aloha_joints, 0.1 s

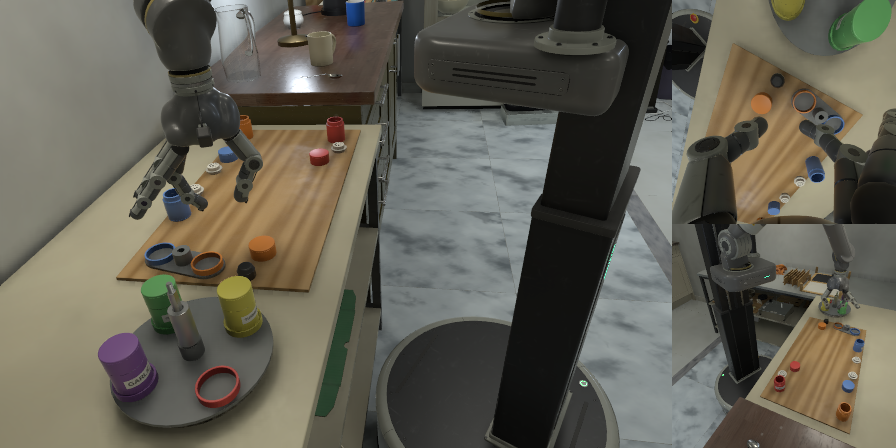R joints -19 46 38 111 -57 44 24, 387 390 154, 0 1 -100, 64 77 1, 43, tips 0 -34 176, 30 125 157, 0 31 178, -30 124 158. Torso joints 909. Base. Camera -182 800 533, 52 -64 -56, -81 -58 -8
[-0.332, 0.811, 0.665, 1.934, -0.999, 0.777, 0.421, 0.28, 0.000, -0.034, 0.176, 0.030, 0.125, 0.157, 0.000, 0.031, 0.178, -0.030, 0.124, 0.158, 0.909, 0.000, 0.000, 0.000]

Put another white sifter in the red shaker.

[-0.240, 0.771, 0.644, 2.028, -0.991, 0.710, 0.407, 0.27, 0.000, -0.034, 0.176, 0.030, 0.124, 0.157, 0.000, 0.032, 0.178, -0.030, 0.125, 0.157, 0.909, 0.000, 0.000, 0.000]
